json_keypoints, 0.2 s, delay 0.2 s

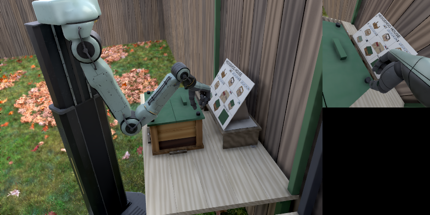R 332 419 258, 1 1 -100, 25 97 1, 32, tips 19 30 149, 31 81 150, 9 82 150, -13 49 78. Base. Camera 944 -545 897, -59 64 -49, 77 63 -9
{"arm": {"points": [331.3, 417.3, 378.3, 325.7, 393.3, 258.0, 338.9, 443.9, 258.6], "thumb": [19.2, 29.8, 148.6], "index": [30.9, 80.8, 150.1], "middle": [8.6, 81.6, 150.0], "ring": [-13.2, 49.1, 77.5]}, "base": [0.0, 0.0, 0.000]}

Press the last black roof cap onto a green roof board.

{"arm": {"points": [331.6, 418.1, 431.8, 324.4, 387.5, 311.5, 340.9, 451.1, 312.3], "thumb": [19.4, 22.4, 148.7], "index": [30.9, 90.2, 150.0], "middle": [8.6, 89.6, 150.0], "ring": [-13.2, 48.1, 79.5]}}
